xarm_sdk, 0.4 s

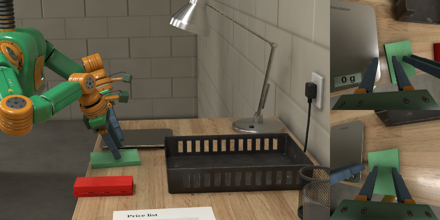R 355 -139 41, 33 34 -88, -3 -93 -37, 37. L 358 -51 48, 33 -33 -89, 1 -94 35, 36. Camera 457 -1525 504, 2 97 -25, 100 -3 -2
right.set_servo_cartesian([354.5, -138.9, 40.5, -157.2, -17.1, -8.6])
right.set_gripper_position(389)
left.set_servo_cartesian([357.9, -51.1, 48.1, 158.5, -17.8, 7.2])
left.set_gripper_position(385)

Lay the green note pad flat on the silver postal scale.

right.set_servo_cartesian([353.8, -169.0, 49.9, -157.3, -17.1, -8.6])
left.set_servo_cartesian([356.7, -82.6, 49.0, 158.4, -17.9, 7.3])
